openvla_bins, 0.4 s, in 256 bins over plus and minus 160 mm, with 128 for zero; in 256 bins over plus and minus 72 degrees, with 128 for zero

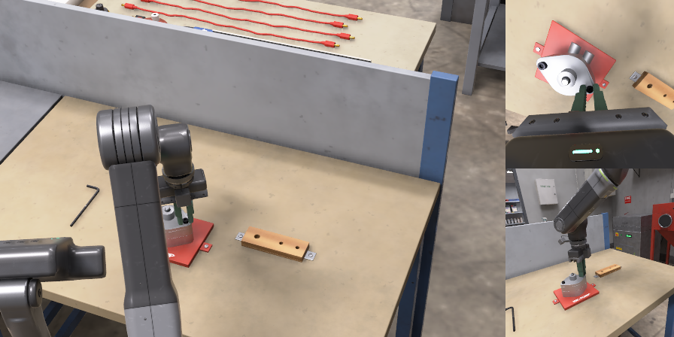R -154 112 1916, 5 74 67, 98 -17 12, 13. Base. Camera 1443, -5 -74 -67

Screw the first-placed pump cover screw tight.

128 128 128 128 135 135 0 128 128 128
